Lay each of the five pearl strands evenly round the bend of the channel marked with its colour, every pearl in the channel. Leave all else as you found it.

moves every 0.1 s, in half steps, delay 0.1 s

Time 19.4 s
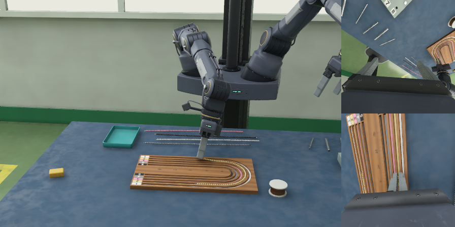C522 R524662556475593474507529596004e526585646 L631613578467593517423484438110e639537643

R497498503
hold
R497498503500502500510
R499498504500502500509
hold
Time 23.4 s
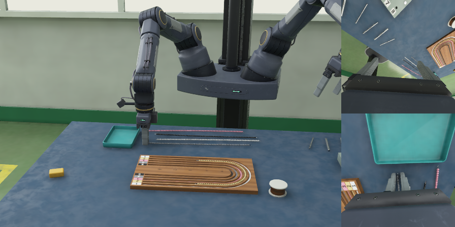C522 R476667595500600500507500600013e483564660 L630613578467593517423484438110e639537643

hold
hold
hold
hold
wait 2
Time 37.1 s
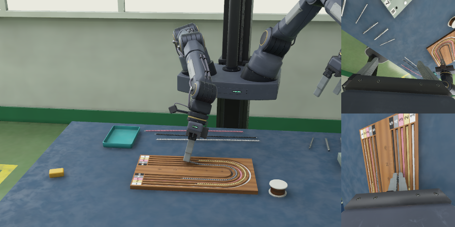C522 R512661550475590465506538592004e521585646 L631613578467593517423484438110e639537643

hold
hold
R499498504500500500510
R499498504500500500509
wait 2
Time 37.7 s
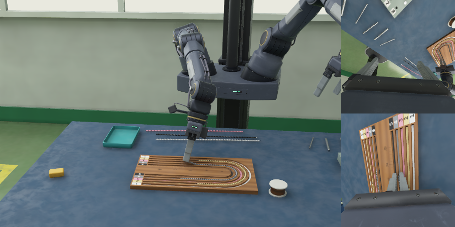C522 R512661550475590465506538592014e520586646 L631613578467593517423484438110e639537643

R496492507
R493482512
R486472527504498498500
R475468549509498495500e462430515
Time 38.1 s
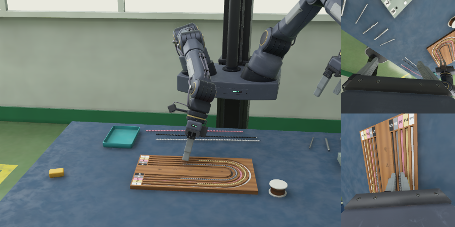C522 R512660551474590465506538592013e520583646 L631613578467593517423484438110e639537643

R463472573513498490500
R452480593517496488500
R447488606521496487500
R444494612524496486500
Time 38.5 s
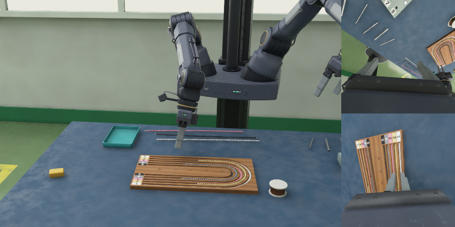C522 R505655564480594472506530595013e510565651 L631613578467593517423484438110e639537643

R443500614524494486500
R446504611524494483500
R448508602523496485500
R454512591520496485500
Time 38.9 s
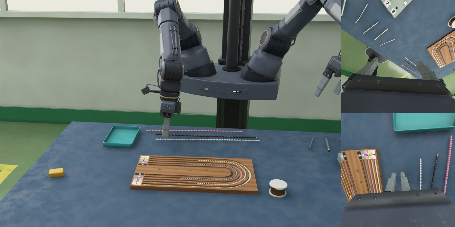C522 R494654587491599487505513599013e495553660 L631613578467593517423484438110e639537643

R466516570517496488500
R478516546512498492500
R488512527
hold
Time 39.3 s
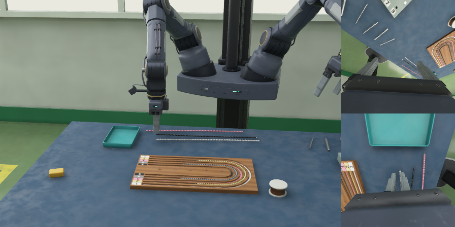C522 R486657602499600499503501600013e486551665 L630613578467593517423484438110e639537643

R497500503
hold
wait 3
R500498500
hold
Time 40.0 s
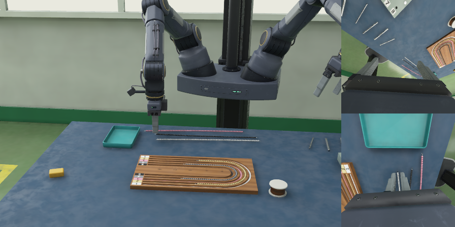C522 R485658603500600500503500600013e485551666 L630613578467593517423484438110e639537643

hold
hold
R503514503
R506530502e495524488
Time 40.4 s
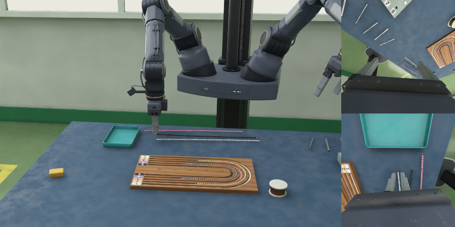C522 R486658603500600499503501600013e485551665 L631613578467593517423484438110e639537643

R506538502
R503536500500500500500
R502524501
R500514503
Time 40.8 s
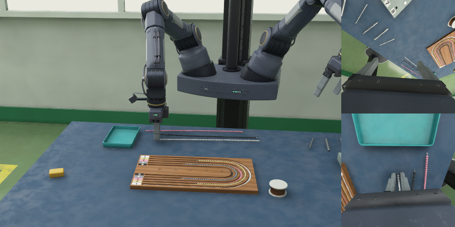C522 R487666602500600500503500600013e485556663 L630613578467593517423484438110e639537643

R499504502
hold
hold
R500500503500500500487
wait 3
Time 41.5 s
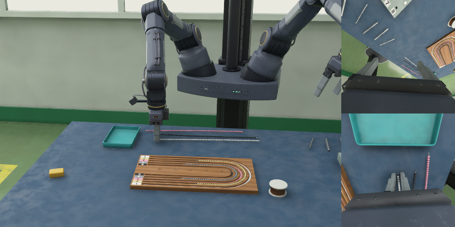C522 R487667602500600500503500600013e485557662 L630613578467593517423484438110e639537643

hold
hold
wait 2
R499496502499494504500
R500492500498488512500
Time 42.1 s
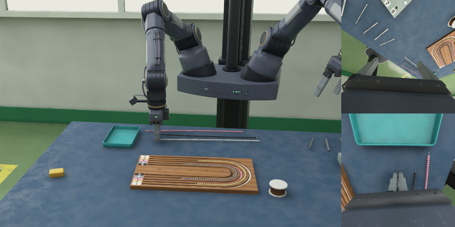C522 R487667602500600500503500600004e485557662 L631613578467593517423484438110e639537643

R504482498496482517500
R508472499494478523500
R510462500493474525500
R514452499493472528500
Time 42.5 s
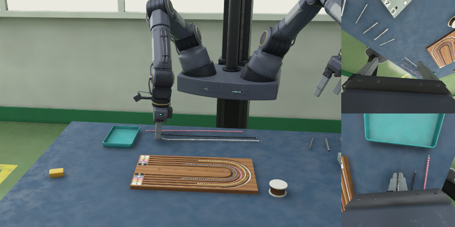C522 R488664602488599497490502600004e491553662 L630613578467593517423484438110e639537643

R517438498492470529500
R521428499492468529500
R525414497489468530500
R528406497486470527500
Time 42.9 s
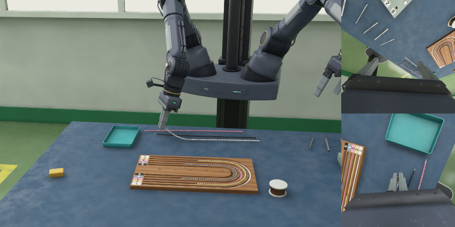C522 R491652601470594486468504595004e503542666 L631613578467593517423484438110e639537643

R531396500484472523500e535438555
R533388501484472520500
R534386499482474516500
R537380499480474512500
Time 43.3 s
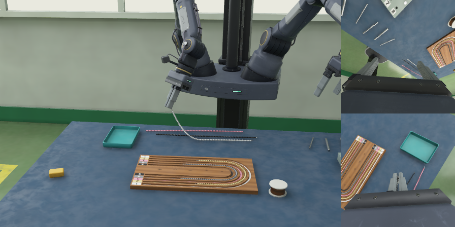C522 R498630601459585468448507585004e511528678 L631613578467593517423484438110e639537643

R536382501478476508500
R534382502475478505500
R533384501473480504500
R533386501473480504500
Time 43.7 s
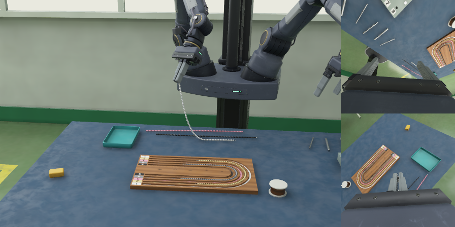C522 R506606600461576448433515572004e512518695 L631613578467593517423484438110e639537643

R532394503473482504500
R529402503473484504500
R524416502476486504500
R522422502476486504500
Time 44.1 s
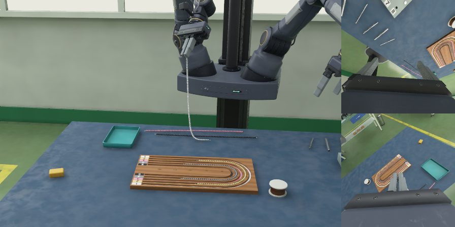C522 R513583600467563429423526559004e508513709 L631613578467593517423484438110e639537643

R515436497478488505500
R512448489481490505500
R508460478481492505500
R503470471482494506500
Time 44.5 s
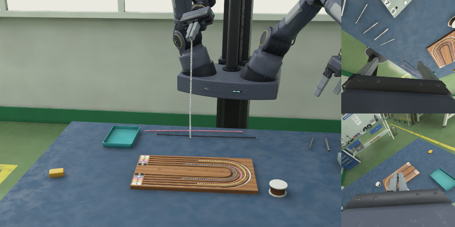C522 R517569599472550418417531547004e506512715 L631613578467593517423484438110e639537643

R499482463485494506500
R495488452486496507500
R489492434485498509500
R486496419485500509500
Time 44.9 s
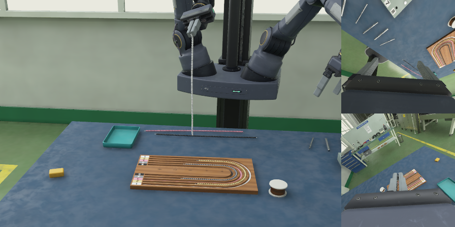C522 R517565590473539412414532540004e509512711 L631613578467593517423484438110e639537643

R484498406485500509500
R481498397484500507500
R479496390482500506500
R479496390481500505500
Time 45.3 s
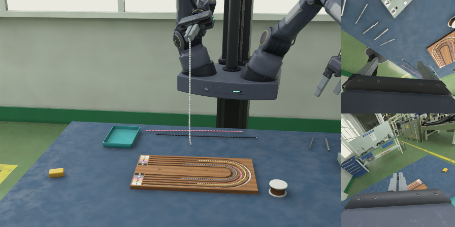C522 R514564570471527408412531537004e515517695 L631613578467593517423484438110e639537643

R480496388478500505500
R480498388476500504500
R481498391475500503500
R482496402476498501500e507586415
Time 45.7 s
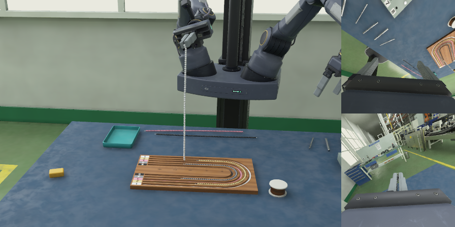C522 R510564546470513405411533532004e519530675 L631613578467593517423484438110e639537643

R483496414476498501500
R486496429477498499500
R487496443478498498500
R490496456481498498500
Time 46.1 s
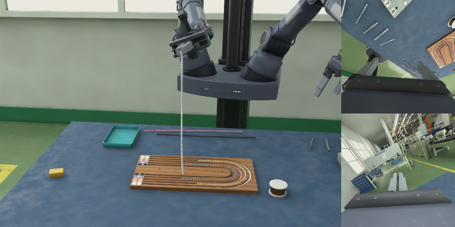C522 R507564527471497404411537526004e519547660 L631613578467593517423484438110e639537643

R491496470486498499500
R492498478488498498500
R496496486491498498500
R496500492
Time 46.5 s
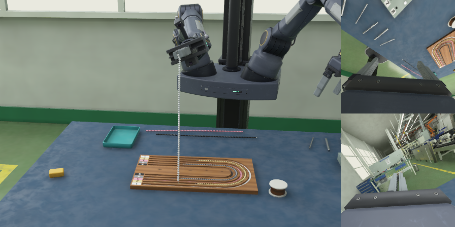C522 R505564518472487405411541520004e519560653 L631613578467593517423484438110e639537643

R497498497498498499500
R497498503
hold
hold
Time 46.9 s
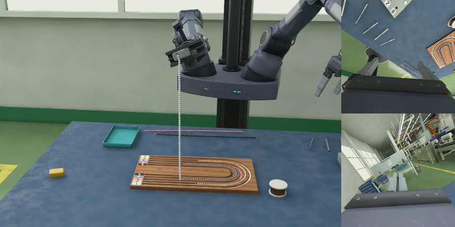C522 R505564517473486405411542519004e518564651 L631613578467593517423484438110e639537643

hold
hold
R498498506
hold
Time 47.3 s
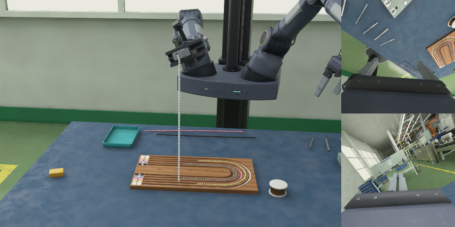C522 R505564517473486405411542519004e518564651 L631613578467593517423484438110e639537643

hold
R498498506
hold
hold
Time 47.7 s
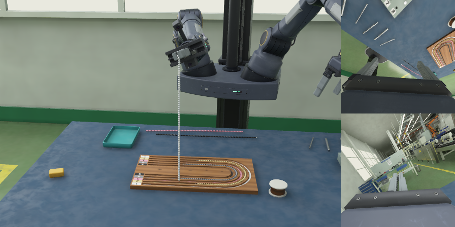C522 R505564517473486405411542519004e518563651 L631613578467593517423484438110e639537643

hold
R501498506
R503498505498500499500
R509500505498498499500
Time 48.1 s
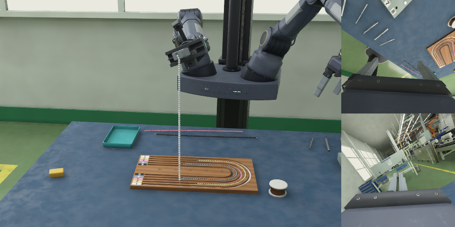C522 R505564517473486405411542519004e518563651 L631613578467593517423484438110e639537643

R513502503
R517506504501498498500
R520508504503496500500
R526508503503494500500
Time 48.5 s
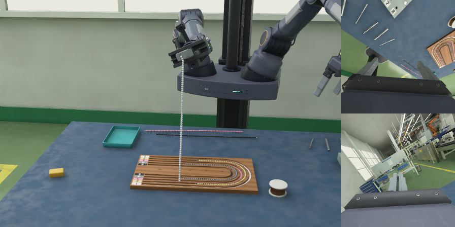C522 R508565517474486404411543518004e520563651 L631613578467593517423484438110e639537643

R527508502501494498500
R533510501501494498500
R536510501502494501500
R538508500502494501500
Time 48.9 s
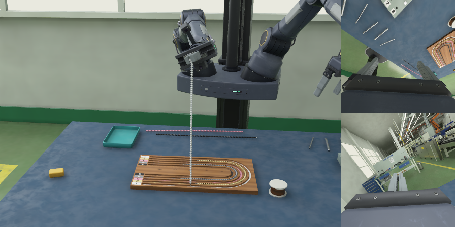C522 R514567516478487403411543515004e521564651 L631613578467593517423484438110e639537643

R538508500503492500500
R536508501501492498500
R534506502501492498500
R536508501503492500500
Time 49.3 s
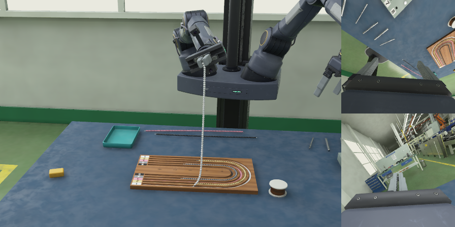C522 R522569516483489402410543511004e524565651 L631613578467593517423484438110e639537643

R536508501503492500500
R536512501501492498500
R530514501501492498500
R527524502504494498500
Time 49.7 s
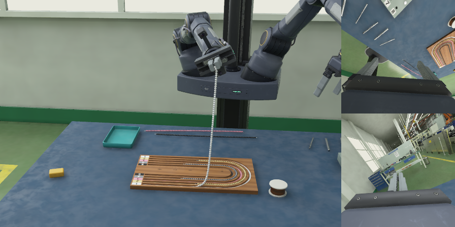C522 R531572515489491401410543506004e526567650 L631613578467593517423484438110e639537643

R527536502507494498500
R527546502508494496500
R526548503508494494500
R529548506509494492500
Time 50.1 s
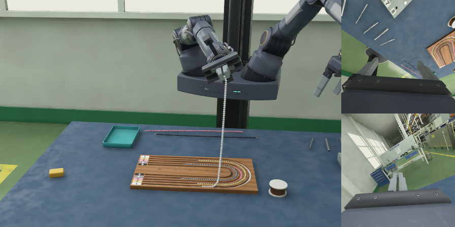C522 R537579514493495400410544504004e528570650 L631613578467593517423484438110e639537643

R532548508510494490500
R535548511512496492500
R538550513512496492500
R540548520513498490500
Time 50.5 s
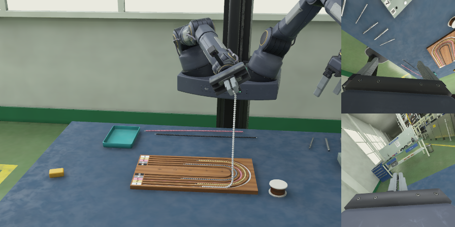C522 R544590514497503400413549504004e530573649 L631613578467593517423484438110e639537643

R539546525516500490500
R537546530518502491500
R533548535518502491500
R530548540519504492500
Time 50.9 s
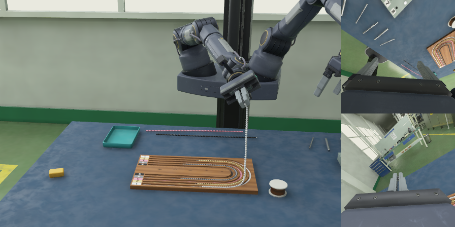C522 R553600518498515401417555510004e534571650 L631613578467593517423484438110e639537643

R525550542522506492500
R523548545523510491500
R519550549525512492500
R511550553525512492500
